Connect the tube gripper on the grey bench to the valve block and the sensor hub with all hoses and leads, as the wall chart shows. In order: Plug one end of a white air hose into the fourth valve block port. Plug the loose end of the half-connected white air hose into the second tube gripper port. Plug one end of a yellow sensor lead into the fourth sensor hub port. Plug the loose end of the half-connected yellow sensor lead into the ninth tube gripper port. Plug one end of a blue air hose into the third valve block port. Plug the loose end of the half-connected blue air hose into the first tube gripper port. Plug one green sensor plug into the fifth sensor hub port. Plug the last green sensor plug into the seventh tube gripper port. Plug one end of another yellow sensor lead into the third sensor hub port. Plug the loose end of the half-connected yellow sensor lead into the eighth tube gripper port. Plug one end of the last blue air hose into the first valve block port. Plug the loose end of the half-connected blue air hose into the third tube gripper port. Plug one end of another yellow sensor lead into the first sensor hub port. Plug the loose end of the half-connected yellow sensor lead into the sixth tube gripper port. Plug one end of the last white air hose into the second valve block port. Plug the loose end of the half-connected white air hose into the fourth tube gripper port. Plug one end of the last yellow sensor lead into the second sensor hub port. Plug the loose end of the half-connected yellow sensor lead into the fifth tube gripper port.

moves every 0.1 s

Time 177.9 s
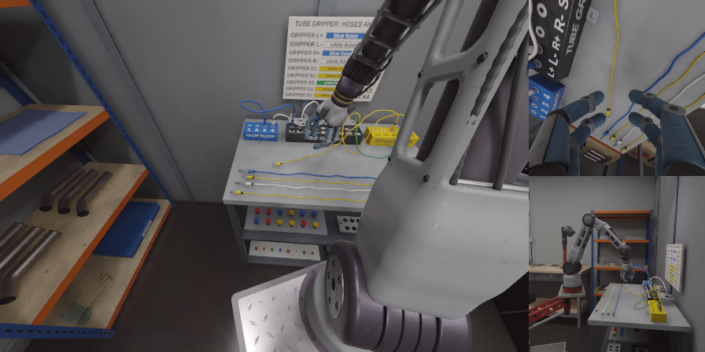C548 R542598378479597507547517413034t518475647i518525647m482525646r482475646e548477300

R433520497494504482500
R442524499497505484500
R454527501498505487500
R471526502498504492500
R485523502498502496500
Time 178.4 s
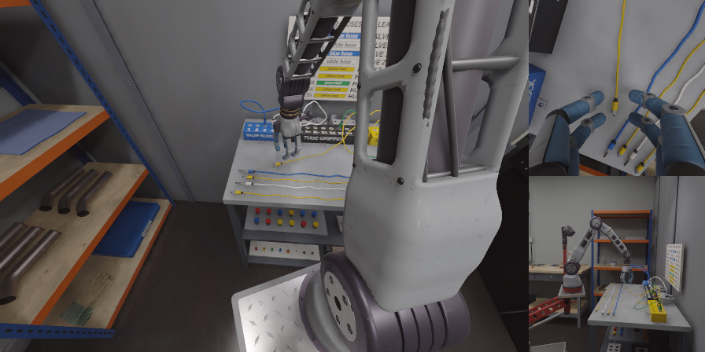C548 R519610378502600502543501410034t518475647i518525647m482525646r482475646e531481309

R495513502499501498500
hold
hold
hold
R500509501500500501500t500502500i500497500m500499500r500501500
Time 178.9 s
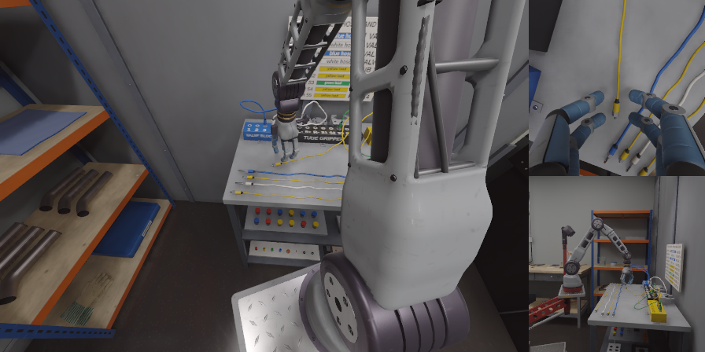C548 R519612378504600502543500409034t518475647i518525647m482525646r482475646e529482312

R500519501500499501500t500505500i500494500m500495500r500504500
R500524500
R499522500500499500500t500504500m500495500r500504500
R499518500t500501500i500498499m500499500r500501500
R500515500t500506498i500491497m500492498r500508498
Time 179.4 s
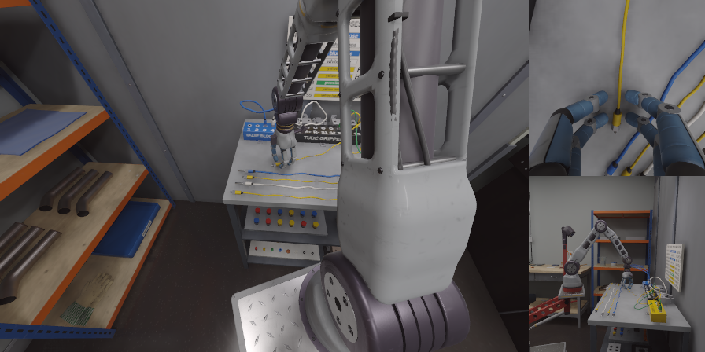C548 R518623378503600502544500410022t518481647i518519646m482520646r482479646e528487318

R500510500t500501500i500499500m500499500r500501500
R500508500t500501500i500499500m500498500r500501500
Rt500498501i500504501m500503502r500499502
Rr500498502
Ri500504501
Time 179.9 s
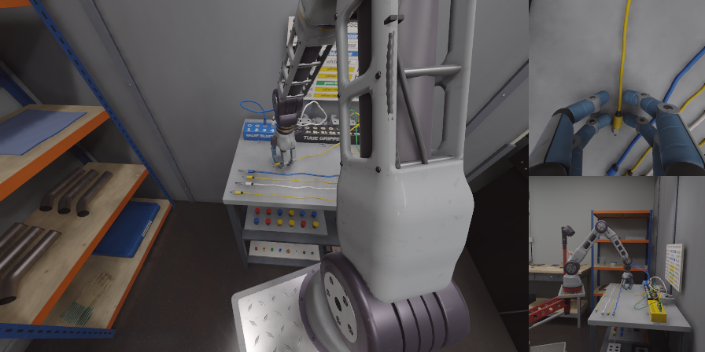C548 R518624379502600502544501410018t518482646i518517646m482517645r482483645e528488320

Ri500504501m500504503r500497502
Rt500501500i500501501m500503502r500498502
Rt500504501i500497501m500499502r500502502
Rt500504500r500502501
Rt500505500i500496500m500498501r500503501
R500508499t500506500i500495500m500497501r500504501
Ri500495500
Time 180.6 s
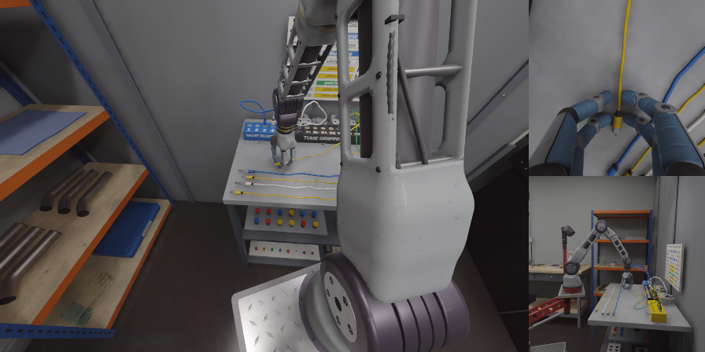C548 R518624379502600502544501410009t518488647i518514646m482516646r482485646e528487320

Rt500505500i500495500m500497501r500504501
Rt500506500i500495500m500497501r500504501
Rt500506500i500495500m500496501r500505500
Rt500506500i500494500
Rt500503499i500497499m500499500r500502500
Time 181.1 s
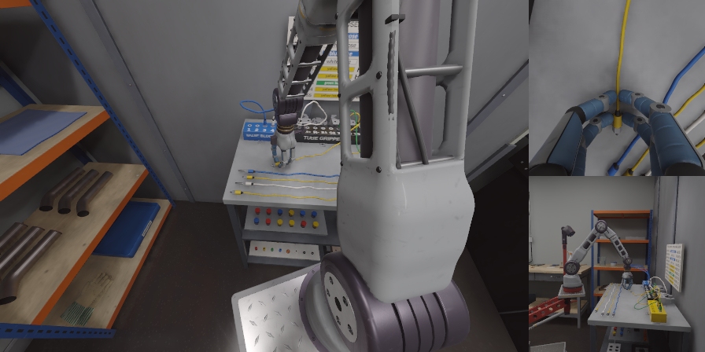C548 R518624379502600502544501410001t518493648i518510648m482514647r482487647e528487319

Rt500515492i500480490m500482492r500518492
Rt500526484i500465478m500467482r500533481
Rt500533477i500456467m500458472r500542471
Ri500456468m500460473
Rt500530479
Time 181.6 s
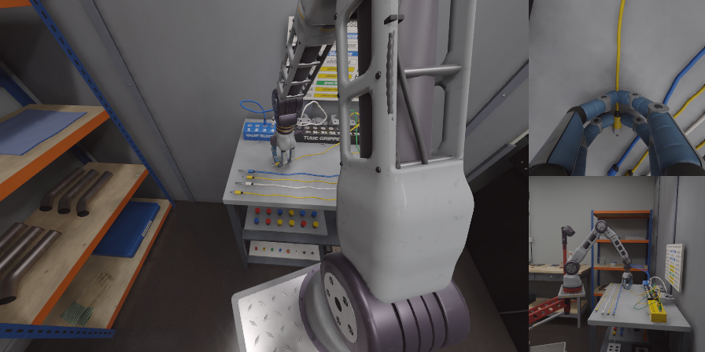C548 R518624379502600502544501410000t518497646i518505645m482511645r482489645e528487320

Rt500529480i500461471
Rr500540473
hold
hold
R501500498
R502491498
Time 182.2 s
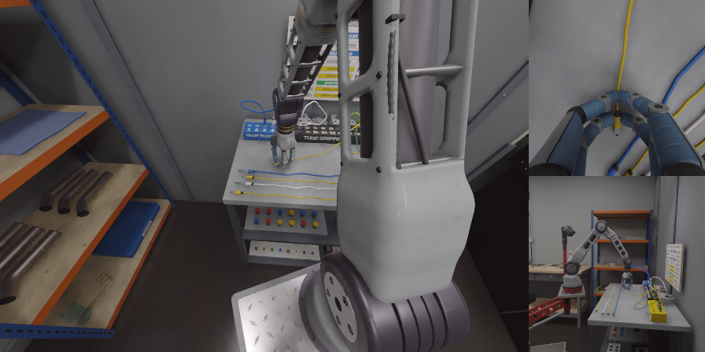C548 R518623378502600502544500410000t518497646i518506646m482511645r482489646e528487319

R505479500503499500500
R510471503508498501500
R520468506515494501500
R529469509522490499500
R536471511525488498500
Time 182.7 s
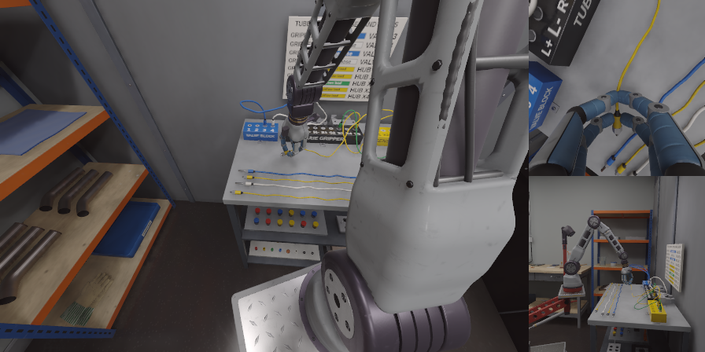C548 R528609382501597526552522418000t518497646i518506646m482511645r482489646e534479305

R539476513525487496500
R542480516525487493500
R544483517525487491500
R545485517524488489500
R548487518524489487500
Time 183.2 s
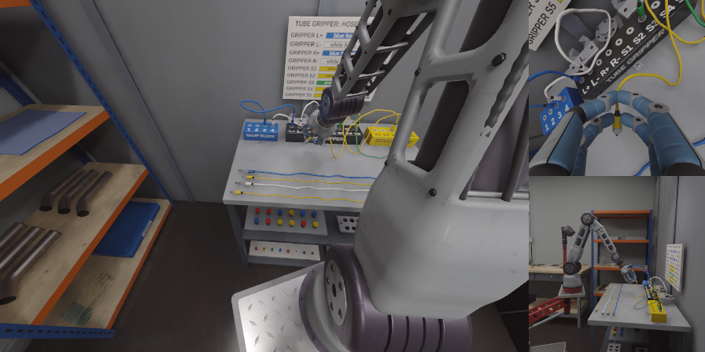C548 R549599392502577564573543447000t518497646i518506646m482511645r482489646e542474296

R549488520523490485500
R548491521523491484500
R547493522522492483500
R546496522522493482500
R544498524522493481500
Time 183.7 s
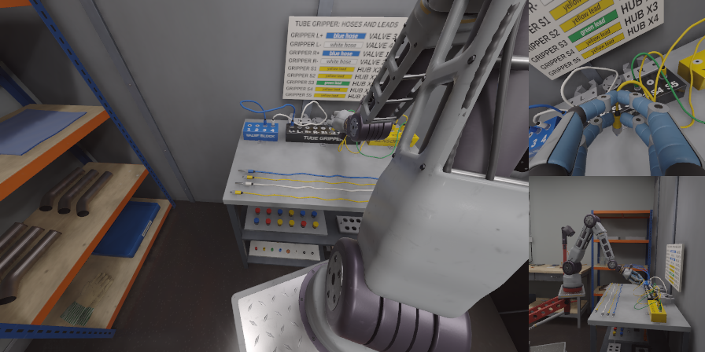C548 R574594403508545589591533475000t518497646i518506646m482511645r482489646e554480306

R542500525521494481500
R540502526521495480500
R536505526521496481500
R529508524520497483500
R522509522517497486500
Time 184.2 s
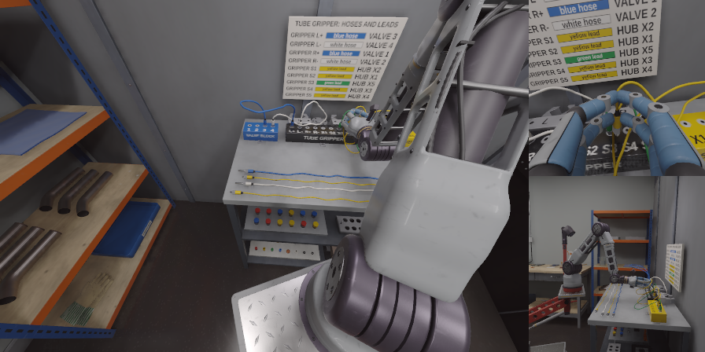C548 R592594416509508599599508491000t518497646i518506646m482511645r482489646e572497325

R514510520512498490500
R508509517508499494500
R503506509504499497500
R501503503502500499500
hold
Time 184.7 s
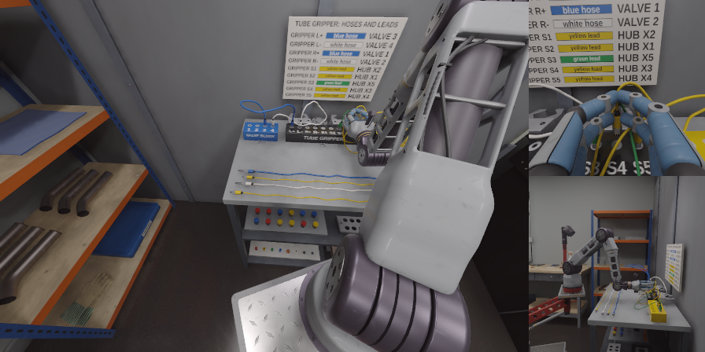C548 R595597422507497600600500493000t518497646i518506646m482511645r482489646e578508333

hold
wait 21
R499503501501500498500
R498506501502500497500
R498509501
R499509500
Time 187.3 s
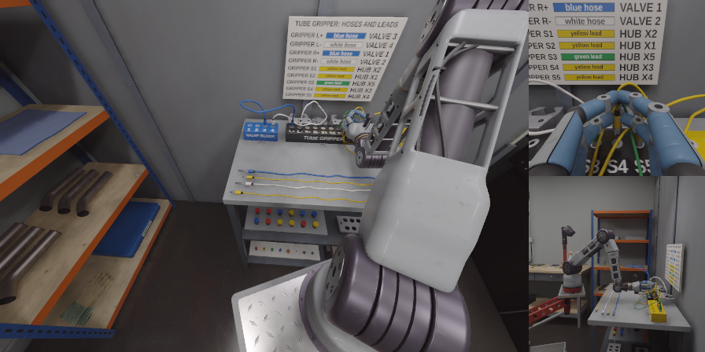C548 R594599422507495600600498492000t518497646i518506646m482511645r482489646e578511335

R500508500
R500505500
R500504500
R500504500
R500503500
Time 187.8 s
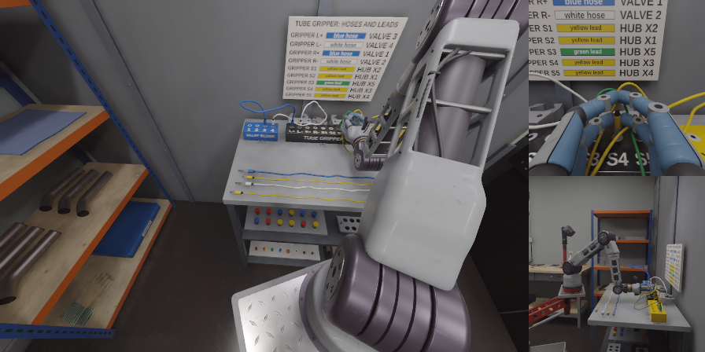C548 R594602422507495600600498493000t518497646i518506646m482511645r482489646e579513337

hold
hold
hold
hold
hold
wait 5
